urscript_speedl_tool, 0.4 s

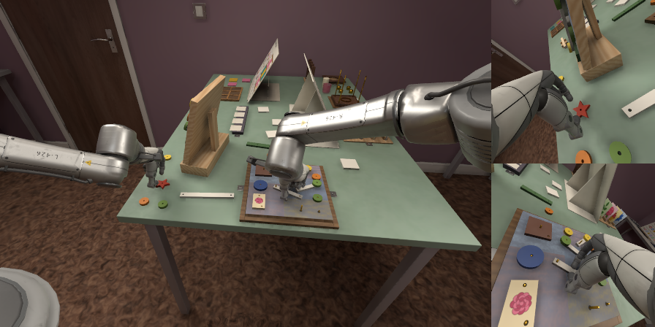R 130 503 510, 0 100 1, 55 -1 84, 1, tips 18 39 122, 19 64 123, 7 48 70, -11 46 61. L -281 500 571, 0 100 -1, -4 -1 -100, 21, tips 15 -25 123, 17 -77 124, 7 -47 80, -11 -43 71. Base. Head 23 37. Camera 527, 0 61 79, 100 0 0

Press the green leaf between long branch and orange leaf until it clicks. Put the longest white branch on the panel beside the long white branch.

speedl(in_tool([0.002, -0.002, -0.012, 0.02, -0.02, 0.00]), a=5) # right
rq_move(246) # right
set_thumb([-0.001, -0.008, 0.002]) # right
set_index([-0.001, 0.006, 0.003]) # right
set_middle([0.000, 0.000, 0.000]) # right
set_ring([0.000, 0.000, 0.000]) # right
speedl(in_tool([0.000, -0.001, 0.052, 0.00, 0.00, 0.00]), a=5) # left
rq_move(203) # left
set_thumb([0.000, 0.000, 0.000]) # left
set_index([0.000, 0.000, 0.000]) # left
set_middle([0.000, 0.000, 0.000]) # left
set_ring([0.000, 0.000, 0.000]) # left
set_base([0.000, 0.000, 0.000])
set_head([0.00, 0.00])
